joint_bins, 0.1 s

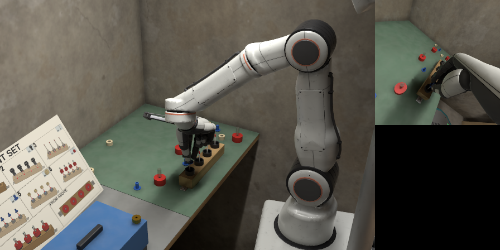R joints 10 2 129 -68 65 101, 455 -217 117, 3 -5 -100, -11 -99 5, 2, tips 22 54 176, 34 78 178, 9 77 178, -14 59 85, -31 58 77. Torso joints 568. Base. Camera 115 1012 959, 24 -84 -49, -96 -27 -1

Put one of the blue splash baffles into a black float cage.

128 129 129 128 127 130 0 128 128 128 128 128 128 128 128 128 128 128 128 128 128 128 128 128 128 128
